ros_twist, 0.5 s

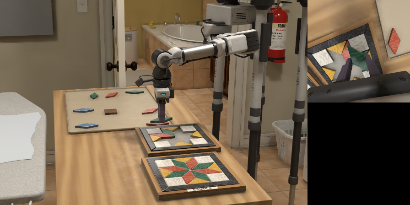R 686 327 81, 0 -1 -100, -37 -93 1, 37. Base. Camera 1436 1832 655, -41 -86 -29, -90 43 0

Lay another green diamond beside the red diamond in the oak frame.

twist: {linear: {x: 0.040, y: 0.126, z: -0.054}, angular: {x: 0.00, y: 0.00, z: 0.24}}
gripper: {position: 0.031}
cmd_vel: {linear: {x: 0.000, y: 0.000}, angular: {z: 0.000}}
